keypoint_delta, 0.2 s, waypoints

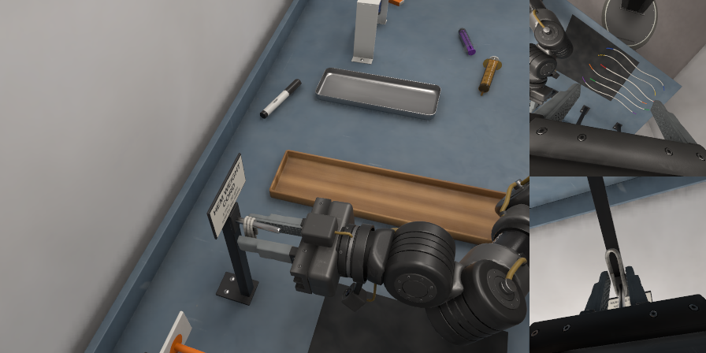R -60 510 328, -93 14 34, -34 0 -94, 25. L 157 312 30, 0 100 0, 0 0 -100, 110. Camera 1563, -7 77 64, 100 9 0

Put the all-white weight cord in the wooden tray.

R500500500498501496502501504 L500500500
